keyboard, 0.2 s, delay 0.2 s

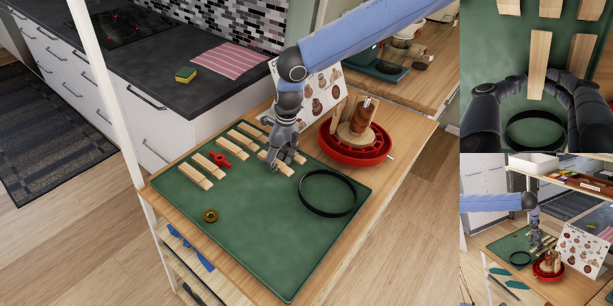R 160 709 689, 0 100 0, 69 0 73, 32, tips 0 -28 176, 15 27 178, -15 26 178. Base. Camera 736, -1 69 72, 100 1 0

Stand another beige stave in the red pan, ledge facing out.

> x19 thumb 0 12 -4 index 0 -9 -2 middle 0 -6 -3
